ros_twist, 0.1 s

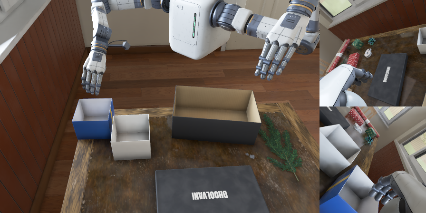R 527 -97 142, 35 1 -94, 66 71 25, 42, tips 15 18 124, 21 75 125, 4 75 125, -12 76 122, -27 78 109. L 300 439 362, 0 0 -100, -100 0 0, 96, tips 15 12 123, 21 -106 124, 4 -106 125, -13 -107 122, -28 -104 102. Camera 960 618 732, -57 -51 -65, -66 75 0

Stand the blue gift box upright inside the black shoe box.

right_twist: {linear: {x: 0.009, y: -0.001, z: -0.112}, angular: {x: 0.00, y: 0.00, z: 0.00}}
right_gripper: {position: 0.043}
right_thumb: {thumb_x: 0.000, thumb_y: 0.000, thumb_z: 0.000}
right_index: {index_x: 0.000, index_y: 0.000, index_z: 0.000}
right_middle: {middle_x: 0.000, middle_y: 0.000, middle_z: 0.000}
right_ring: {ring_x: 0.000, ring_y: 0.000, ring_z: 0.000}
right_little: {little_x: 0.000, little_y: 0.000, little_z: 0.000}
left_twist: {linear: {x: 0.000, y: 0.000, z: 0.000}, angular: {x: 0.00, y: 0.00, z: 0.00}}
left_gripper: {position: 0.096}
left_thumb: {thumb_x: 0.000, thumb_y: 0.000, thumb_z: 0.000}
left_index: {index_x: 0.000, index_y: 0.000, index_z: 0.000}
left_middle: {middle_x: 0.000, middle_y: 0.000, middle_z: 0.000}
left_ring: {ring_x: 0.000, ring_y: 0.000, ring_z: 0.000}
left_little: {little_x: 0.000, little_y: 0.000, little_z: 0.000}
